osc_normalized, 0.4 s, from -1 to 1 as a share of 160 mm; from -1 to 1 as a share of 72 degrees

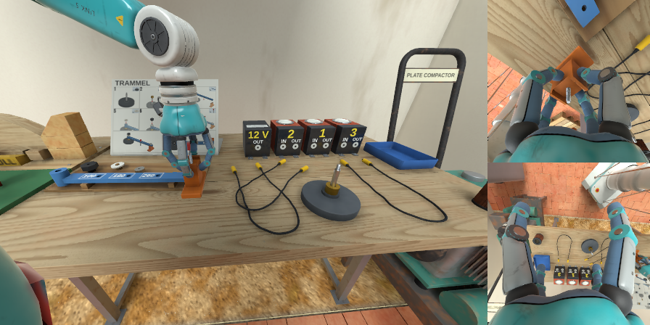R 421 -268 415, 0 0 -100, 0 100 0, 126, tips 0 -73 123, 72 0 123, 0 72 123, -72 0 123. L 329 320 108, 1 0 -100, 75 66 0, 38, tips 0 25 122, 18 0 122, 0 -26 122, -19 0 122. Base. Head 36 28. Camera 150 54 276, 71 52 -47, 59 -81 0

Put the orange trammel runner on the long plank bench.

[0.000, 0.000, 0.000, 0.000, 0.000, 0.000, -1.00, 0.000, 0.000, 0.000, 0.000, 0.000, 0.000, 0.000, 0.000, 0.000, 0.000, 0.000, 0.000, -0.070, -0.017, -0.213, 0.000, 0.000, 0.000, 0.63, 0.000, 0.000, 0.000, 0.000, 0.000, 0.000, 0.000, 0.000, 0.000, 0.000, 0.000, 0.000, 0.000, 0.000, 0.000, 0.000, 0.000]
